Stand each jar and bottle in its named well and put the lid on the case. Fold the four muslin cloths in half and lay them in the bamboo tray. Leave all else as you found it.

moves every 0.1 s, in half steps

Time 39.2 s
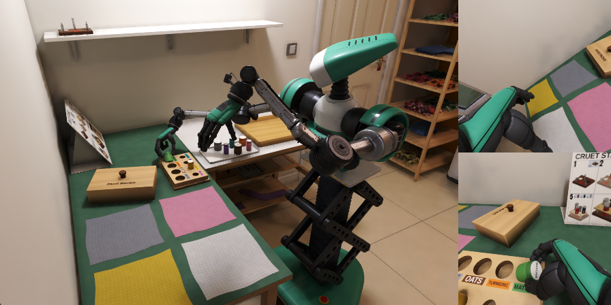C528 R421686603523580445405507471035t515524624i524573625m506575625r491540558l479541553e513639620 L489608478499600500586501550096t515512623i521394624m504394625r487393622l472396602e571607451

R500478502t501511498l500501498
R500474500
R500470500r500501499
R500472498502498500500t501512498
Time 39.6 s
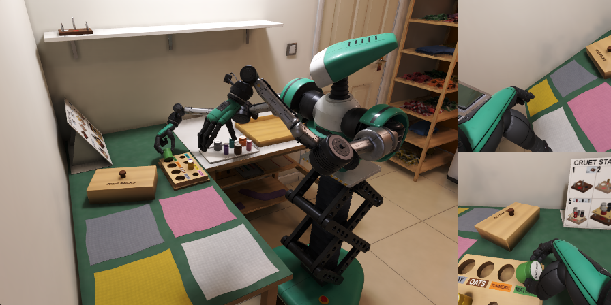C528 R421680603523580445405507470035t515524624i524573625m506575625r490541557l478542551e514639621 L489608478499600500586501550096t515512623i521394624m504394625r487393622l472396602e571607451

R502480498509498504500t501513497i500494499m500493498r500502499
R503490495518496510500
R503494495522496513500
R504494493522496513500
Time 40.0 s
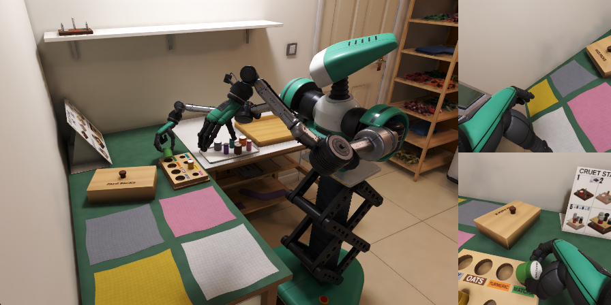C528 R421679602519588457405505469035t515524624i524573625m506575625r490543556l478542551e517641625 L489608478499600500586501550096t515512623i521394624m504394625r487393622l472396602e571607451

R504496493522496511500
R504496493524496511500e516498524
R504496493524496511500e516496524
R504498491522496511500e514496521
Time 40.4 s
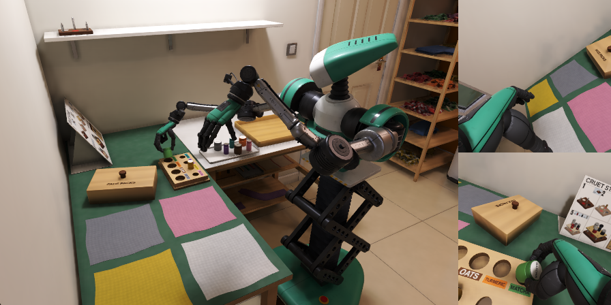C528 R421678602513595471406503467035t515524624i524573625m506575625r490543556l478542551e521641630 L489609478499600500586501550096t515512623i521394624m504394625r487393622l472396602e571607451

R504498491522496513500e512496519
R504496493522496513500
R504498491522496511500
R506500491524496511500
